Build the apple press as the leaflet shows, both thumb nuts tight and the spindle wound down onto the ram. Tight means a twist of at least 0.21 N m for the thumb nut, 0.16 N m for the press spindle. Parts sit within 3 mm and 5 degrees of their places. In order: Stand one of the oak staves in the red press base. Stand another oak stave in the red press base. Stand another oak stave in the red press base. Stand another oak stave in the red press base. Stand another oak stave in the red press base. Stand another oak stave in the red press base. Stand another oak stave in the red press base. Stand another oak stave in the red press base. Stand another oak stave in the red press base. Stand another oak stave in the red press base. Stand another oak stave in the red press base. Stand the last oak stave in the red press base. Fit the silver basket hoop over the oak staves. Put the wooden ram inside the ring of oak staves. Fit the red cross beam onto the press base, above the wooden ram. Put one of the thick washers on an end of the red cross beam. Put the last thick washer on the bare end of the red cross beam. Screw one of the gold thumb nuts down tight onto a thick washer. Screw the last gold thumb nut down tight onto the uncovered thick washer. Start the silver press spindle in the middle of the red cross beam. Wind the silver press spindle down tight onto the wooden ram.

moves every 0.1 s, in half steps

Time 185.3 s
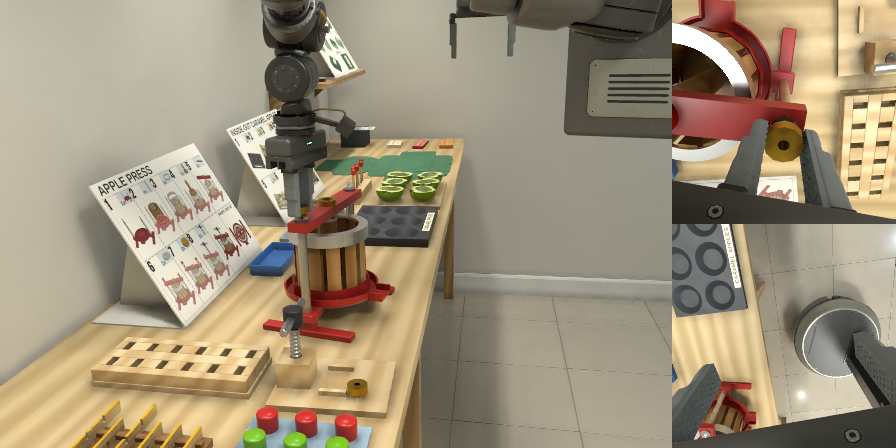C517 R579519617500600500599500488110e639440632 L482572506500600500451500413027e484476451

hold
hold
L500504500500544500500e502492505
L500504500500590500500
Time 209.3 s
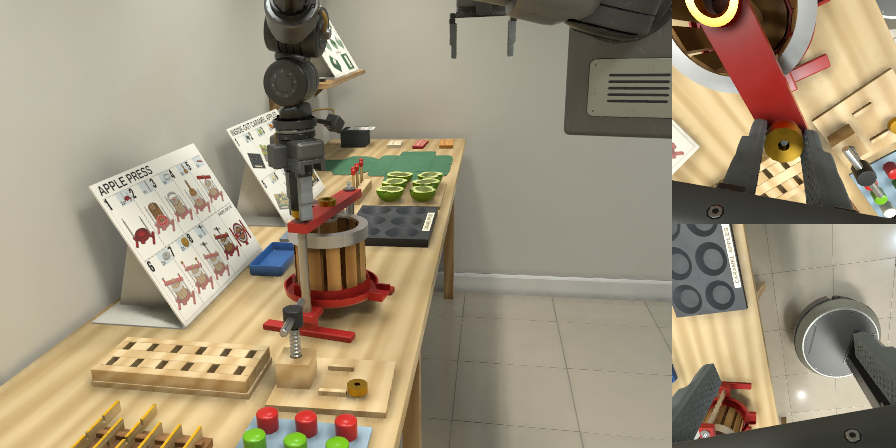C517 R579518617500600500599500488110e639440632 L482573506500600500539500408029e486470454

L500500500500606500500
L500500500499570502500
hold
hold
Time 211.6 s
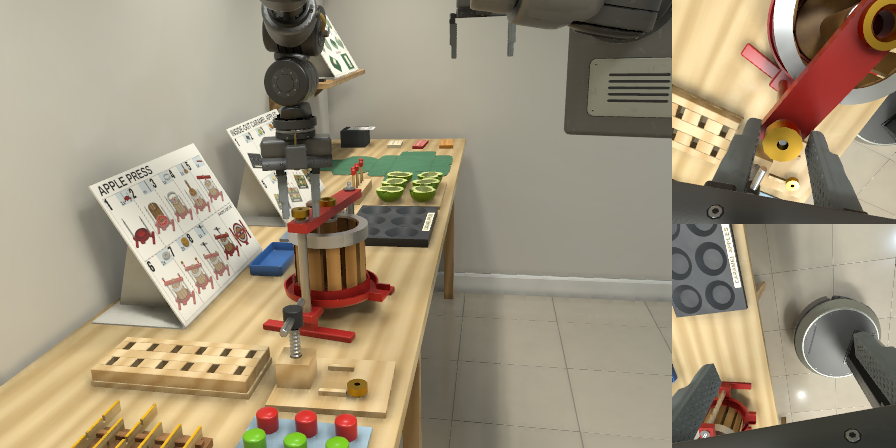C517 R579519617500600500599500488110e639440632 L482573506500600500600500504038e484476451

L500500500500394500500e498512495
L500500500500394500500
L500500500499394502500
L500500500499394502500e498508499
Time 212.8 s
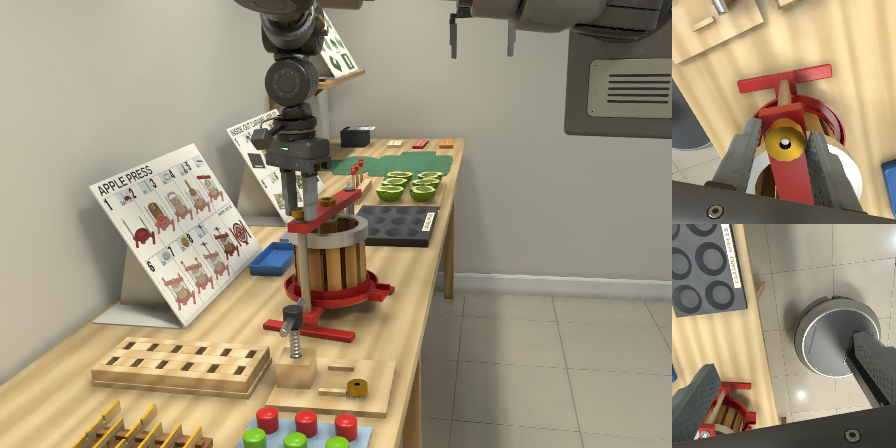C517 R579519617500600500599500488110e639440632 L482573506500600500425500566038e484480450

L500500500500458500500
L500500500500488500500
hold
L500500500500500500462
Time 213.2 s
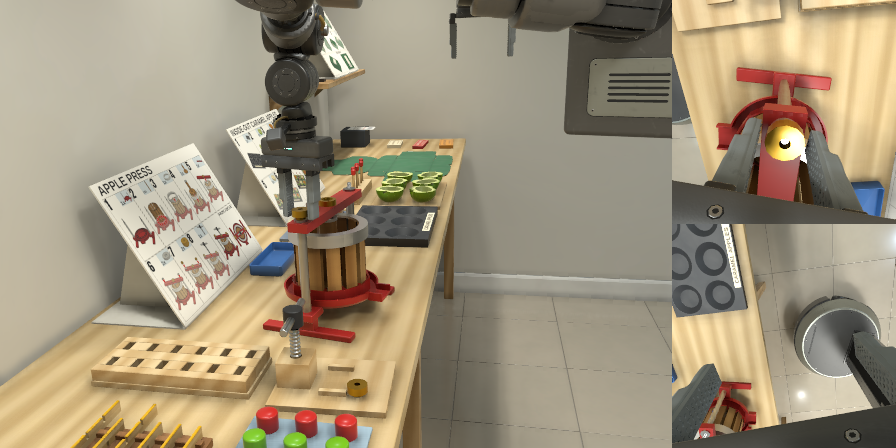C517 R579519617500600500599500488110e639440632 L482573506500600500414500550038e484480450

hold
hold
hold
hold
hold
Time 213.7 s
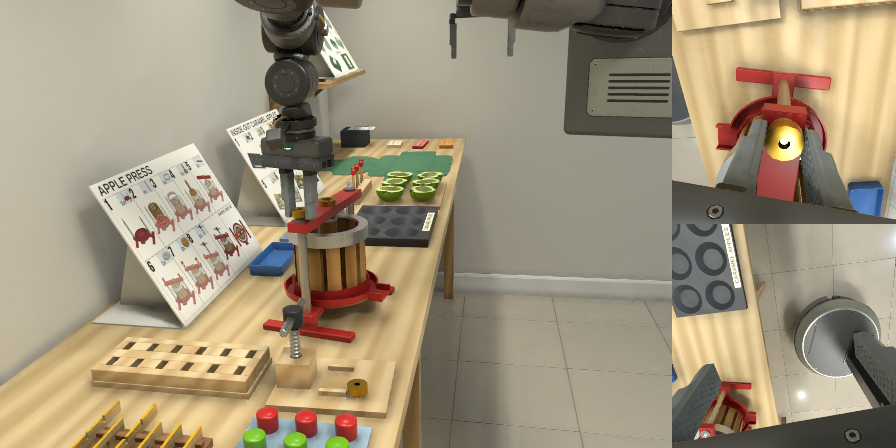C517 R579519617500600500599500488110e639440632 L482573506500600500414500550029e484480450

L500500500500524500500
L500500500500564500500e503484508
L500500500500596500500
L500500500500606500500
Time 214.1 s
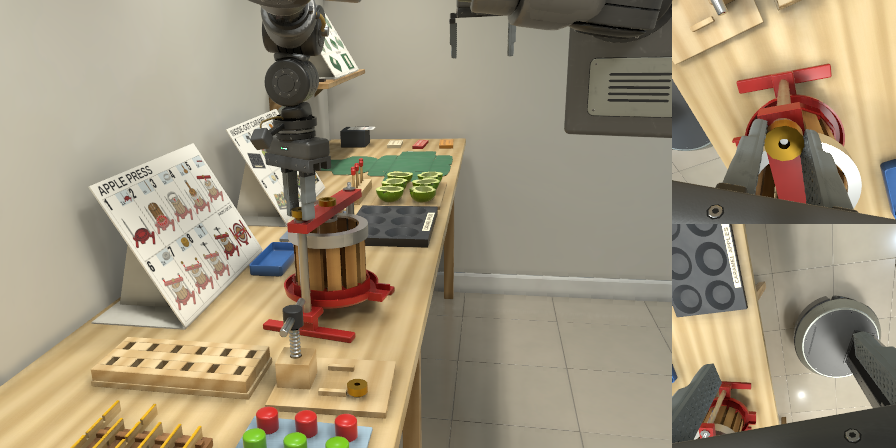C517 R579518617500600500599500488110e639440632 L482573506500600500439500579029e484477451

L500500500500608500500
L500500500500608500500e505480509
L500500500500608500500
L500500500500608500500
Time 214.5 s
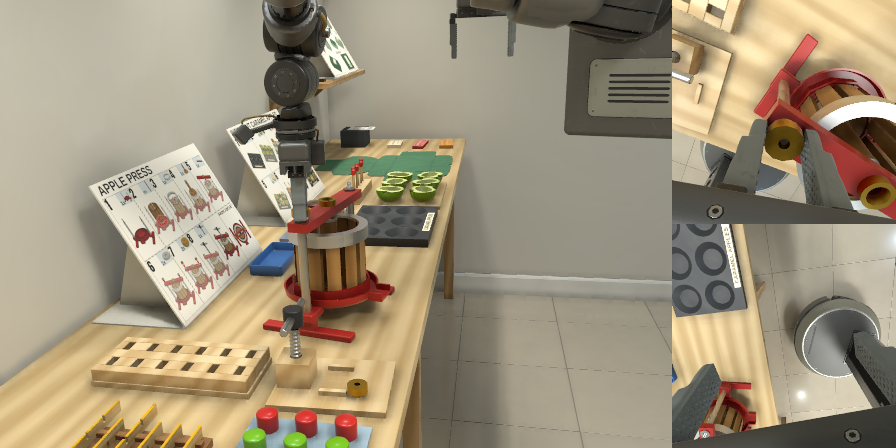C517 R579519617500600500599500488110e639440632 L482573506500600500512500599029e485474452

L500500500500608500500
L500500500500608500500e506478511
L500500500500608500500
L500500500500608500500e501498503
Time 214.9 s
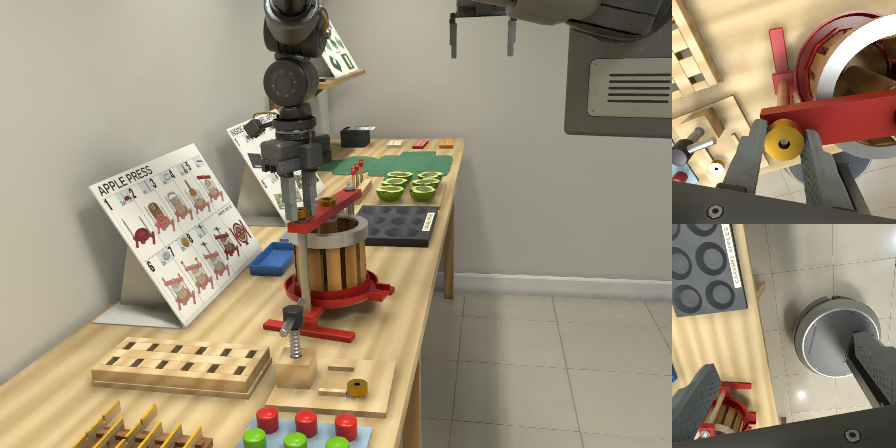C517 R579518617500600500599500488110e639440632 L482573506500600500571500570029e486470454

L500500500500608500500
L502500501500606500500e499502497
L502500501500606500500
L502500501500606500500e501498503
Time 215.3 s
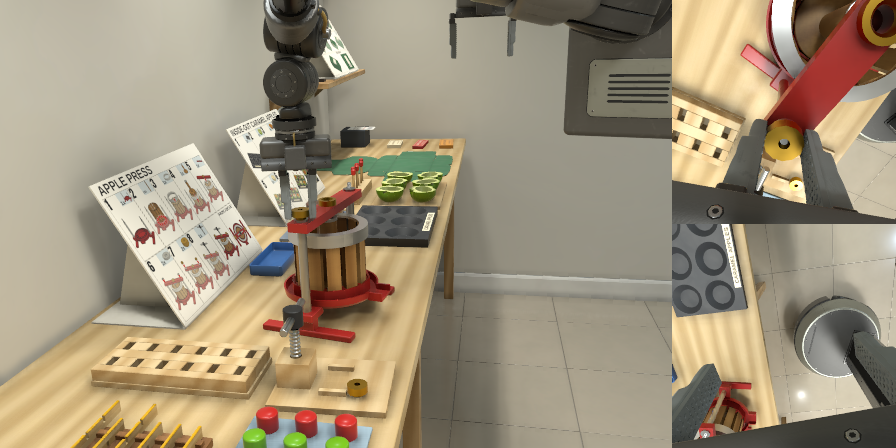C517 R579518617500600500599500488110e639440632 L482573506500600500600500492029e486470454

L502500501500608500500e498504495
L502500501500610500500
L502500501500610500500e499504502
L500500500500610500500e498508499
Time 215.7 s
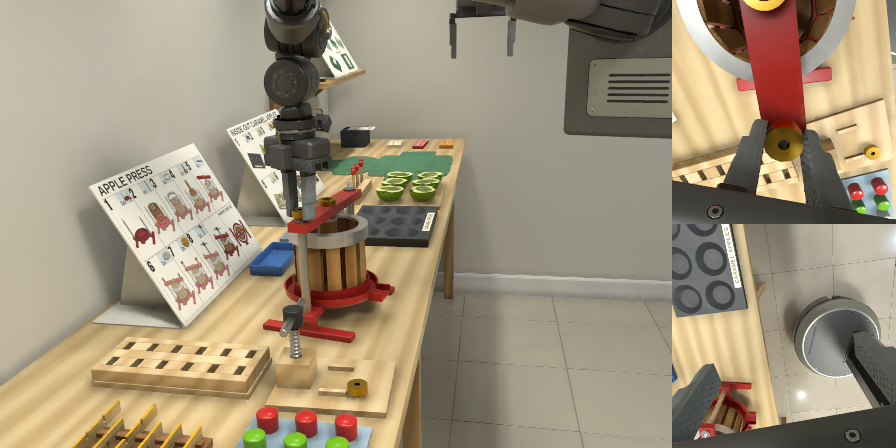C517 R579519617500600500599500488110e639440632 L482573506500600500566500425028e486470454

L500500500500586500500
L500500500500546500500
L500500500
hold
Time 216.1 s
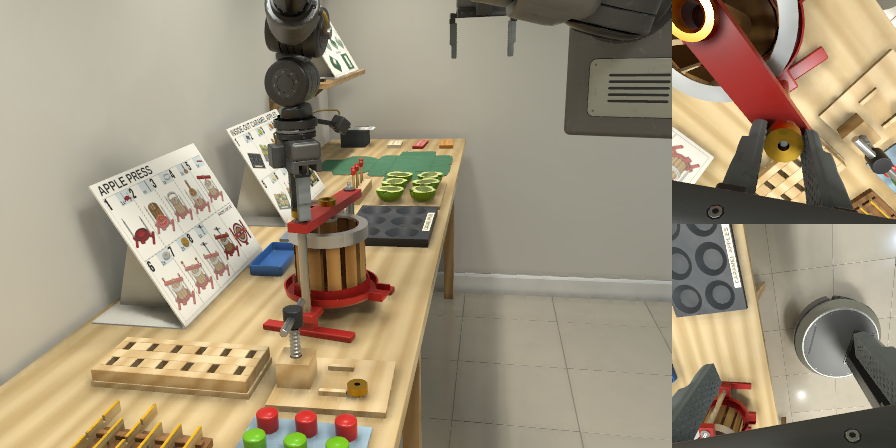C517 R579519617500600500599500488110e639440632 L482573506500600500533500406029e486470454

hold
L500500500500530500500
L500500500500552500500
L500500500500542500500
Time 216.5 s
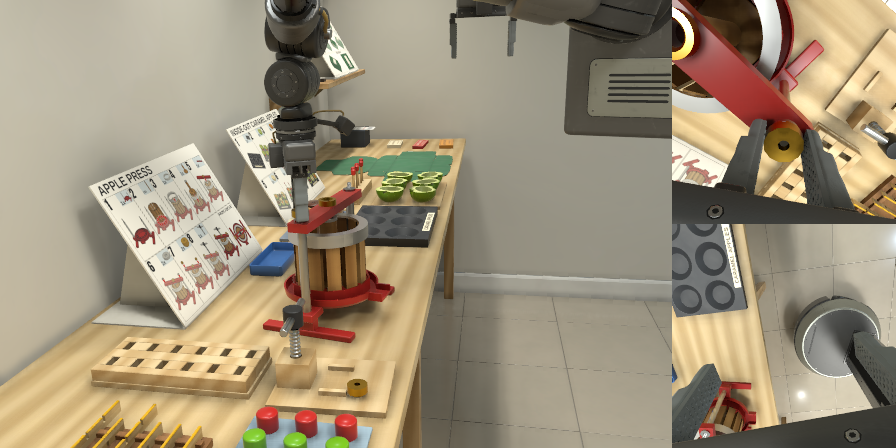C517 R579519617500600500599500488110e639440632 L482573506500600500516500401030e486470454

L500500500500518500500
hold
hold
L500500500500502500513
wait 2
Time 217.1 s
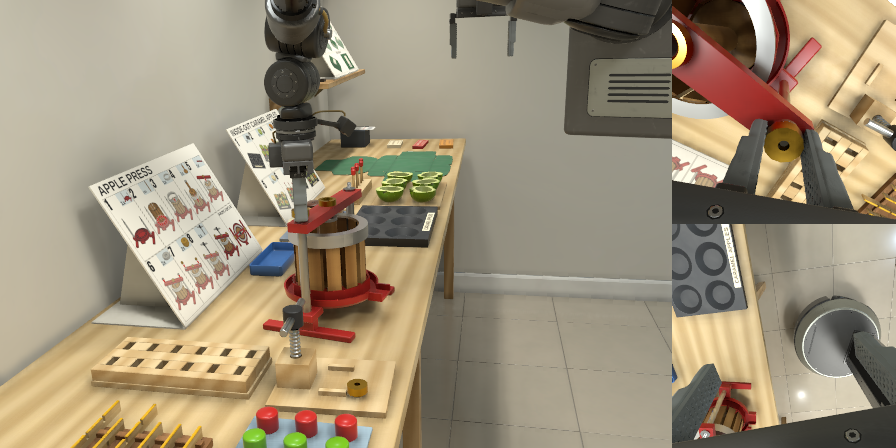C517 R579519617500600500599500488110e639440632 L482573506500600500508500400029e486469454

hold
hold
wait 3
L500470500
L500438500500498500500
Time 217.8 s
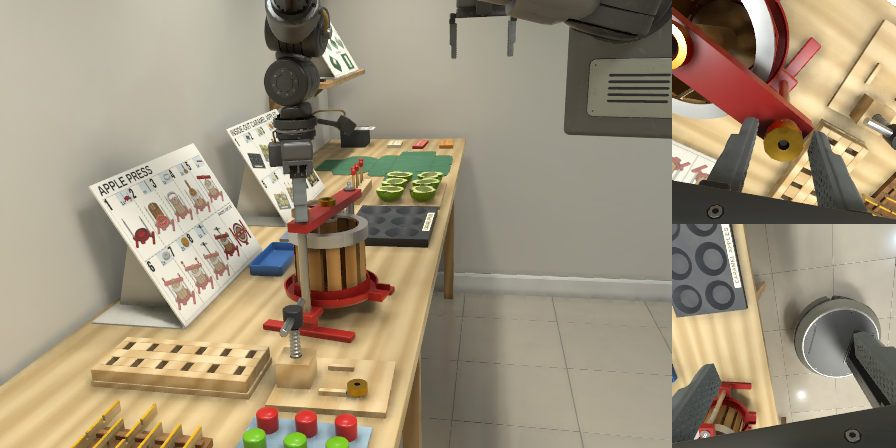C517 R579519617500600500599500488110e639440632 L482573506500600500508500400042e486468454

L502410496500494500500
L504402491500486500500
L509420478500466500500
L515450465500444500500e509468458
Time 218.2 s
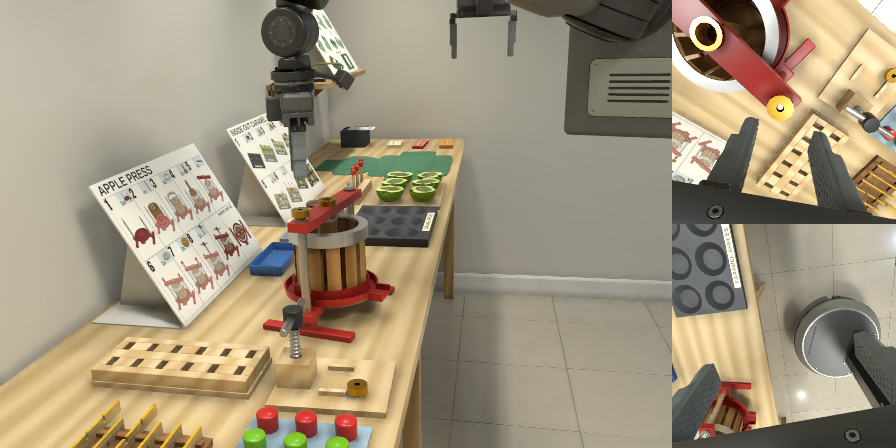C517 R579519617500600500599500488110e639440632 L483553504499600500520500402042e489457448

L514484456499432497500
L514504456501430498500
L516522457500430500500
L516530457500430500500
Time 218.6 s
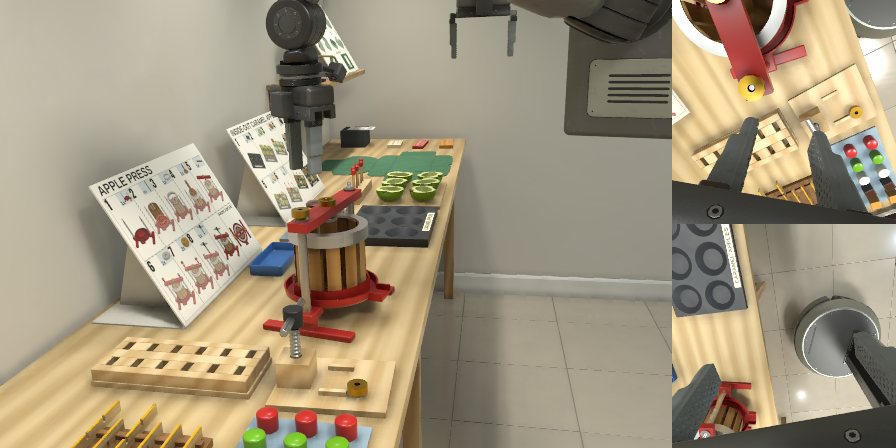C517 R579519617500600500599500488110e639440632 L486553495500600500564501423042e489457439

L516534457498430499500
L516538457500430500500
L515540459500430500500e494526469
L516542457500430500500
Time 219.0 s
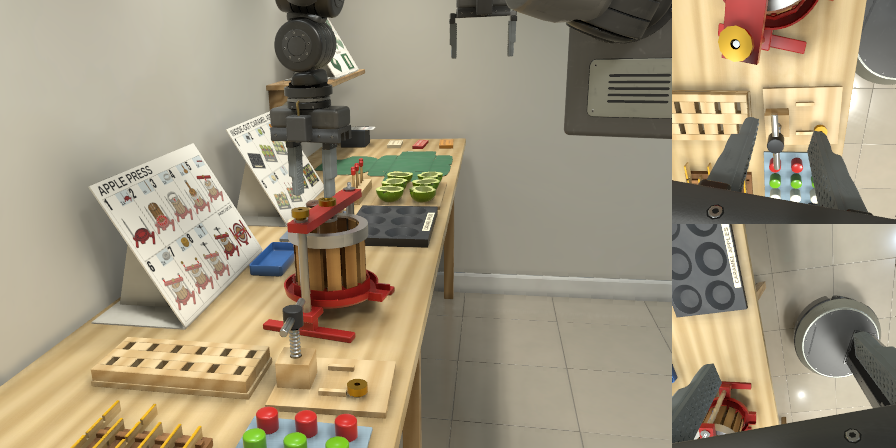C517 R579519617500600500599500488110e639440632 L489560486500600500593500463042e487464431

L516542457500430500500
L516544457500430500500
L516544457500430500500
L516544457500430500500
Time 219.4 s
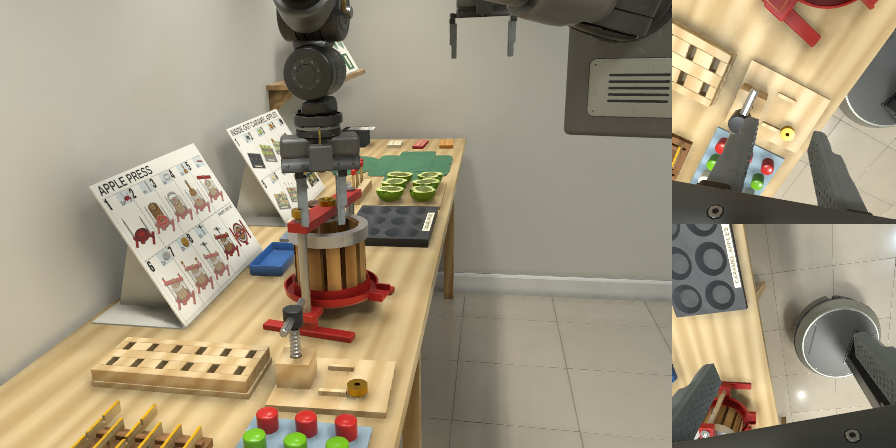C517 R579519617500600500599500488110e639440632 L493569477500600500599500513042e486471424

L516542457500430500500e501530468
L516544457500430500500
L518544458500430500500e502550460
L518548458500430500500
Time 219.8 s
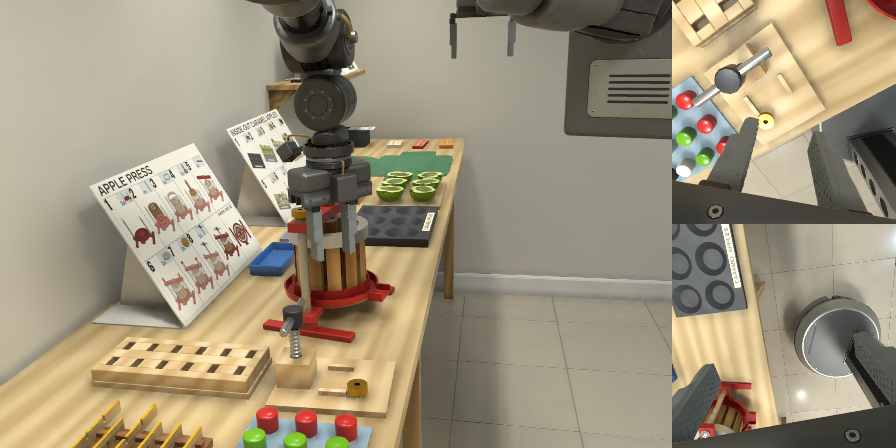C517 R579519617500600500599500488110e639440632 L496578468500600500580500560042e486479417

L516552457500430500500
L516556457500430500500
L516562457500430500500
L515568459500432500500
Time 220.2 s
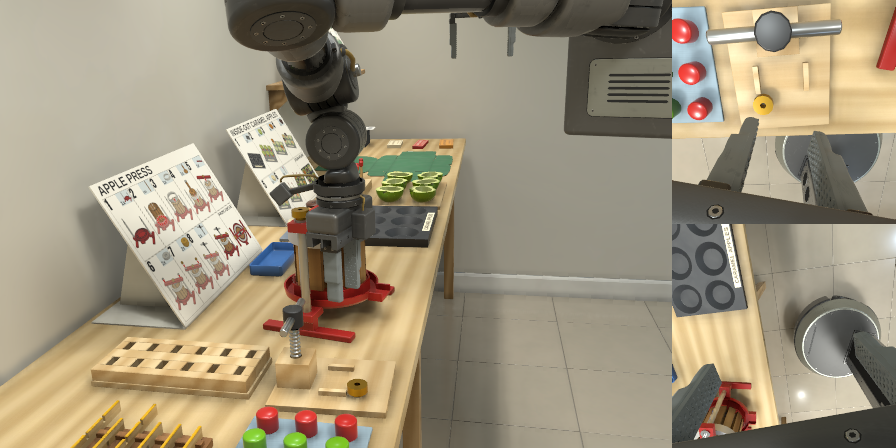C517 R579519617500600500599500488110e639440632 L499590459500600500541500591042e487489409

L515582461500436500500
L513592464500442500500e516574468
L509586473502460501500
L505566487501480503500
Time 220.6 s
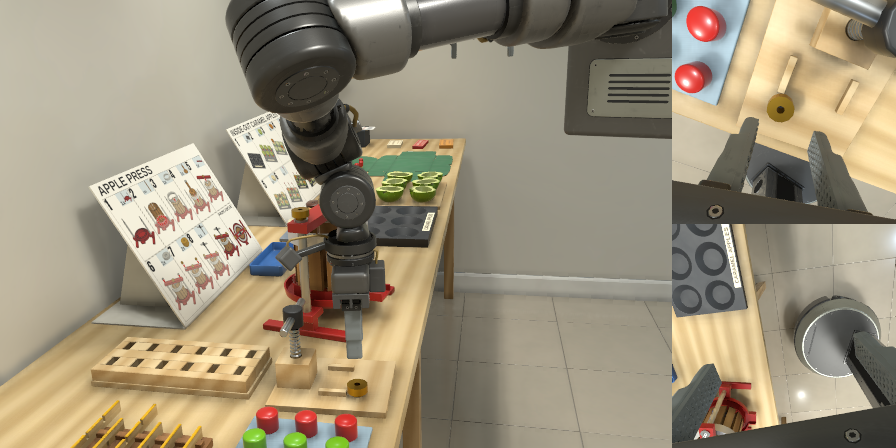C517 R579519617500600500599500488110e639440632 L502608452501600500502500600042e490503403

L502536496
L502512501500498500500
hold
hold
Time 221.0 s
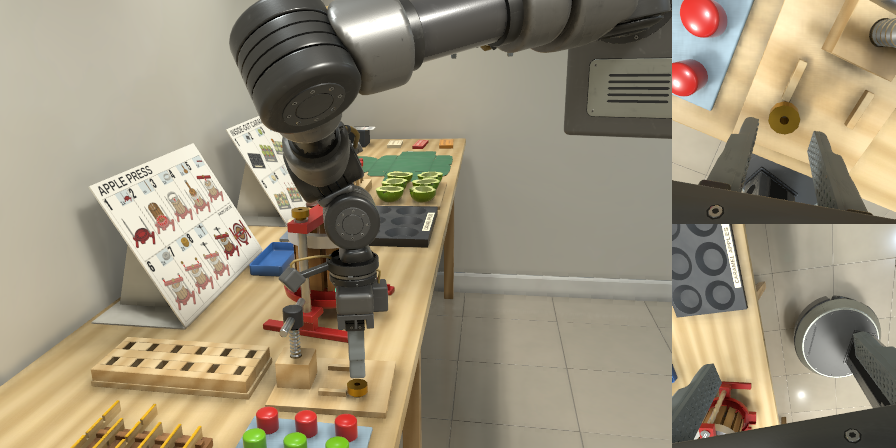C517 R579519617500600500599500488110e639440632 L502613452500600500499500600042e491506404

hold
L500522500
L500542500
L500550500
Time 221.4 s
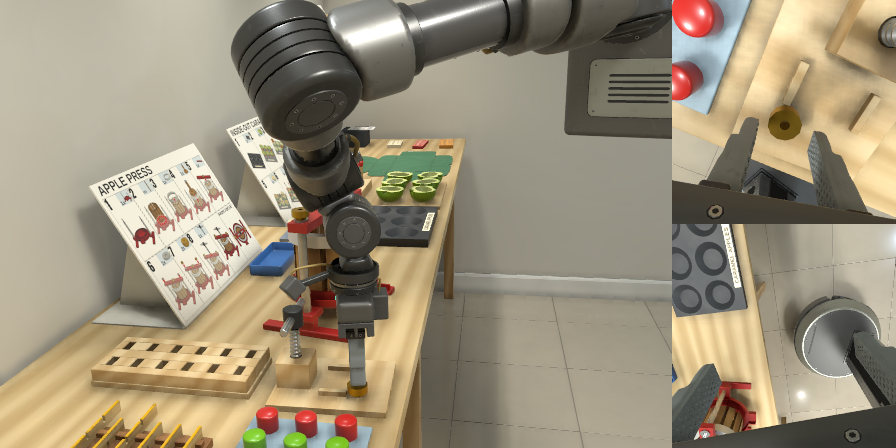C517 R579518617500600500599500488110e639440632 L502616452500600500499500600042e491509405

L498544499
L500528500
hold
hold
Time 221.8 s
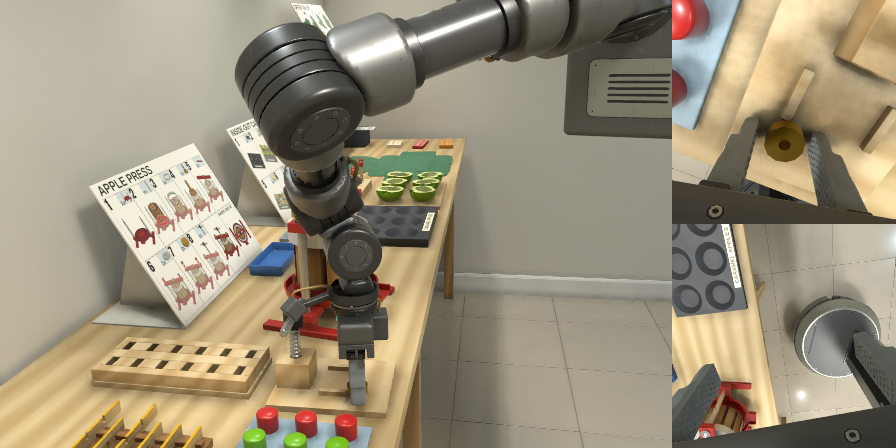C517 R579519617500600500599500488110e639440632 L502623452500600500499500600042e491513406

L500500500500500500460
L500500500500500500460
L500500500500500500460
L500500500500500500469
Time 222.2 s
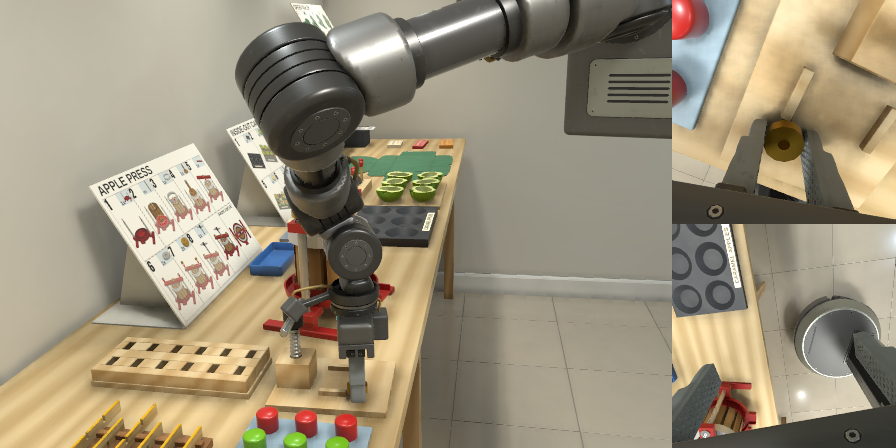C517 R579519617500600500599500488110e639440632 L502623452500600500499500600029e491513406

hold
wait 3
L500470500
L501438503500498500500e495460491
L500408511500492500500e492442494
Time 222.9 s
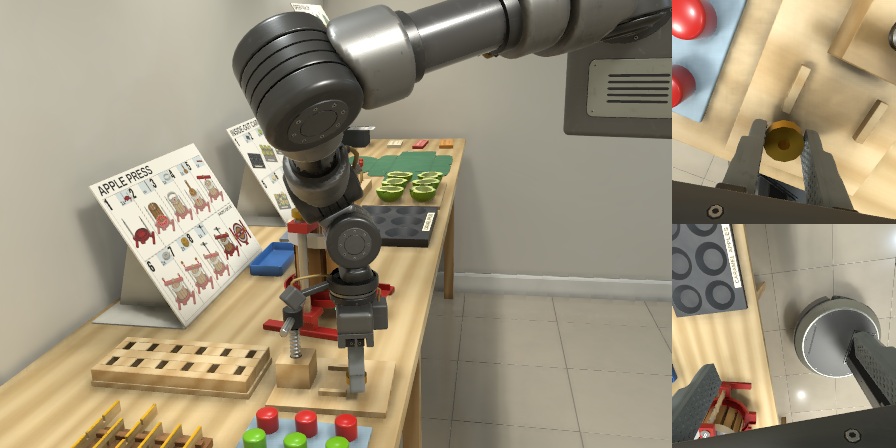C517 R579519617500600500599500488110e639440632 L502617452500600500499500600029e491509404

L500398520500486500500e490440502
L500394530500480500500e487438514
L500398541498472499500e482438532
L501402555498464499500e479440550
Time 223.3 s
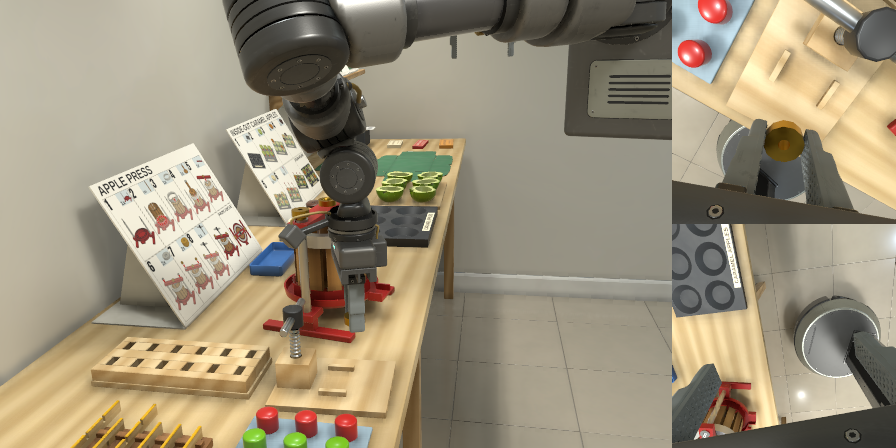C517 R579518617500600500599500488110e639440632 L502596458500600501485499599029e488497406

Re500498500 L501406564498456499500e479438559
L501414570498450499500e481438570
L499418578500446500500
L502426586501442498500e490434585
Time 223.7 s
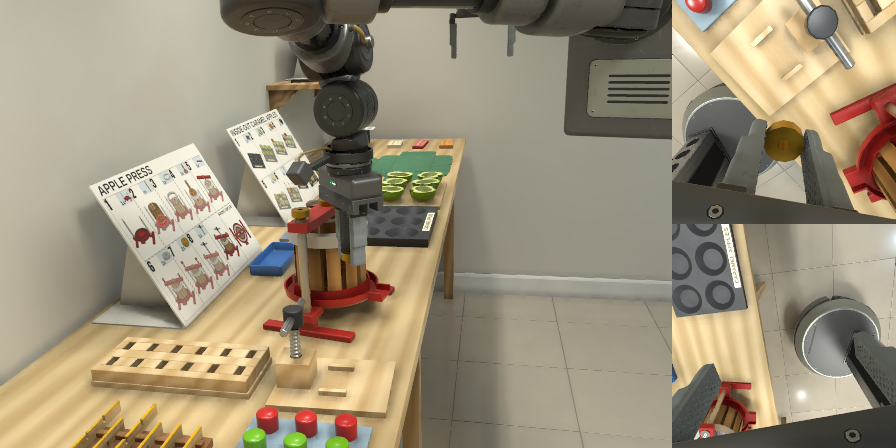C517 R579519617500600500599500488110e639440632 L502578472499600500452500588029e485484420

L501432590501438498500e496426590
L499438593500434500500
L500442598500432500500
L501448598500432500500e508460588
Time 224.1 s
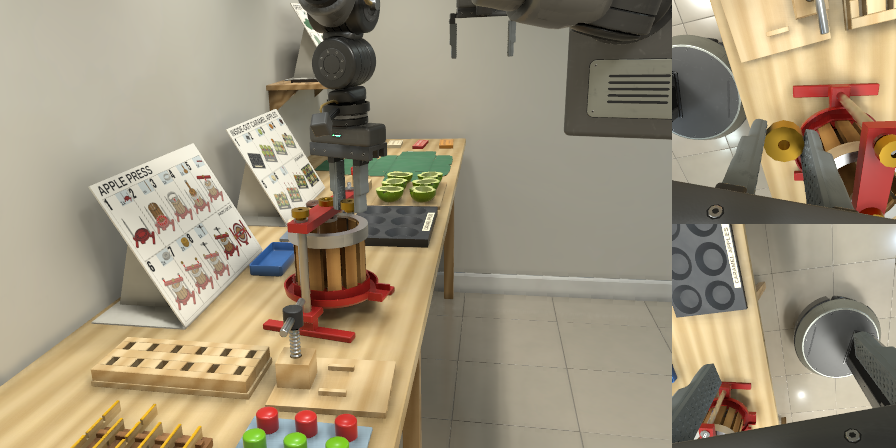C517 R579519617500600500599500488110e639440631 L503565491500600500418500557029e485471439

L501450600500430500500e517446592
L501452600500428500500e522450590
L502452601502428501500e525462585
L501456598502430501500e525478580
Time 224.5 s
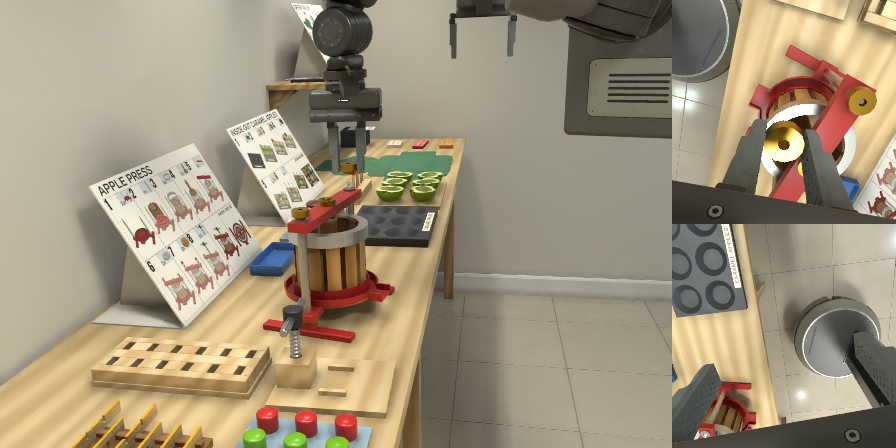C517 R579519617500600500599500488110e639440632 L503554512500600499400500509029e489462457

L501460598502430501500e531474581
L501466600500430500500e537472586
L500472602500430500500e539484586
L501486600502430501500e536506585
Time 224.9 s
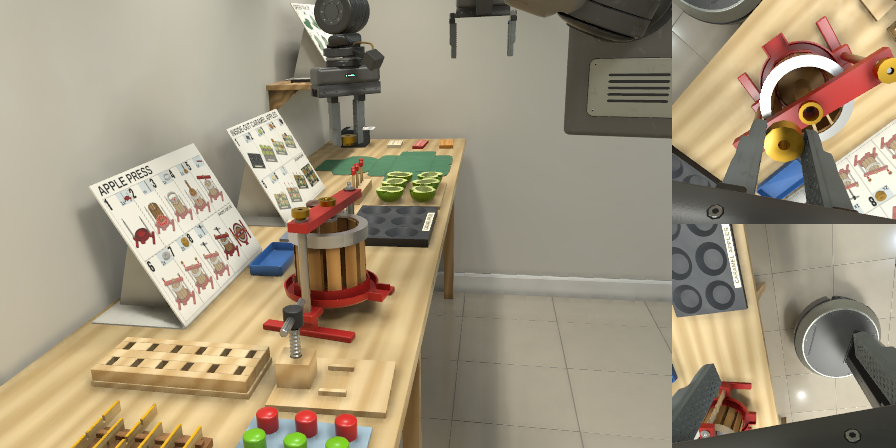C517 R579518617500600500599500488110e639440632 L503547533500600499408500460029e496457475

L501504598502430501500e536522585
L500536587502438501500
L499562574500448500500
L498574545502468501500
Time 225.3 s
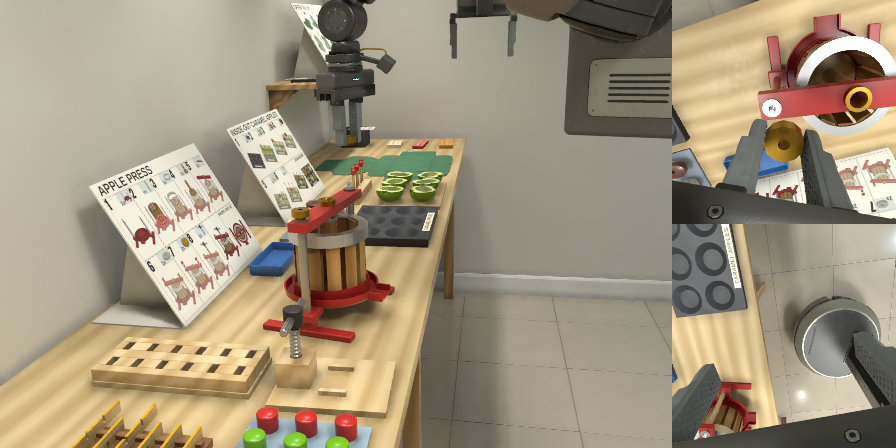C517 R579519617500600500599500488110e639440632 L503553551501600499435500424029e503465492

L498566519502484501500
L497540501
L499516497
hold
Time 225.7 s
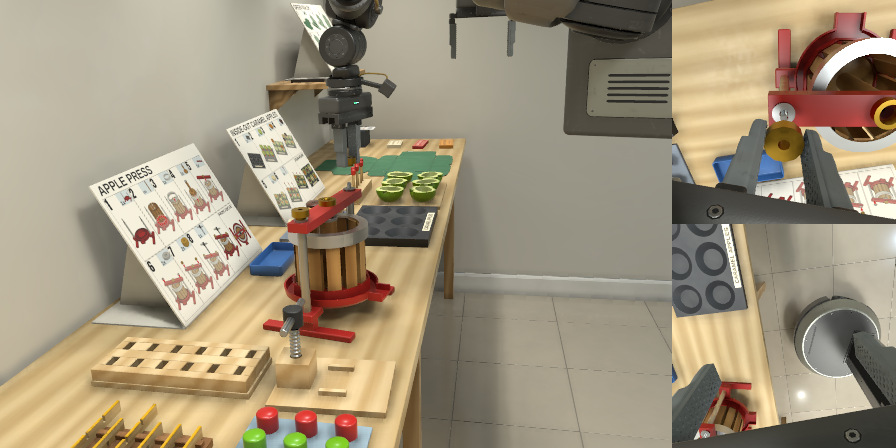C517 R579519617500600500599500488110e639440632 L503562554500600500440500420029e503473495

hold
hold
L500520500
L500540500
